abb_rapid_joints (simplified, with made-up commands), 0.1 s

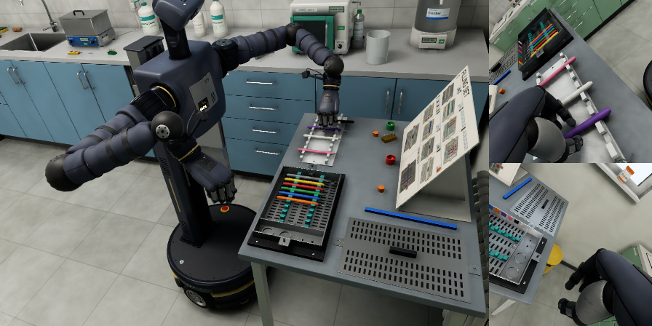R joints 132 88 -109 118 84 -78 31, 460 -401 1083, 0 0 -100, 100 0 0, 6, tips 15 32 124, 15 61 125, 7 44 74, -10 40 66, -22 39 59. L joints 86 65 -93 105 112 -58 -49, 476 233 907, 0 4 -100, -17 99 4, 6, tips 15 -32 124, 15 -62 125, 7 -43 74, -10 -41 66, -22 -38 59. Torso joints 653. Base. Camera 913 -904 1707, -47 63 -61, 85 51 -13
T_ROB_R: MoveAbsJ [132.4,87.6,-109.3,117.9,83.5,-77.7,30.9], v10, fine, tool0;
T_ROB_R: g_MoveTo 6.0;
T_ROB_R: Set_thumb [14.9,31.7,124.4];
T_ROB_R: Set_index [15.5,61.5,125.1];
T_ROB_R: Set_middle [6.6,43.9,74.0];
T_ROB_R: Set_ring [-10.1,40.4,65.6];
T_ROB_R: Set_little [-21.6,39.3,59.3];
T_ROB_L: MoveAbsJ [85.5,65.1,-92.8,105.4,111.7,-58.3,-48.6], v10, fine, tool0;
T_ROB_L: g_MoveTo 6.1;
T_ROB_L: Set_thumb [15.3,-31.6,124.3];
T_ROB_L: Set_index [15.4,-61.8,125.4];
T_ROB_L: Set_middle [6.5,-43.5,74.0];
T_ROB_L: Set_ring [-9.9,-40.7,66.2];
T_ROB_L: Set_little [-21.6,-38.5,59.1];
Set_torso [653.4];
Set_base [0.0,0.0,0.0];

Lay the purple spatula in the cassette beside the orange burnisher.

T_ROB_R: g_MoveTo 5.8;
T_ROB_R: Set_thumb [14.9,32.0,124.3];
T_ROB_R: Set_index [15.4,61.5,125.0];
T_ROB_R: Set_middle [6.6,43.9,74.2];
T_ROB_R: Set_ring [-10.2,40.4,65.8];
T_ROB_R: Set_little [-20.9,39.3,58.9];
T_ROB_L: MoveAbsJ [85.2,65.1,-92.8,105.3,111.6,-58.0,-48.7], v30, fine, tool0;
T_ROB_L: g_MoveTo 6.2;
T_ROB_L: Set_thumb [15.2,-31.1,124.1];
T_ROB_L: Set_index [15.3,-61.7,125.4];
T_ROB_L: Set_middle [6.5,-43.6,73.4];
T_ROB_L: Set_ring [-9.9,-40.7,66.3];
T_ROB_L: Set_little [-21.3,-38.5,59.2];
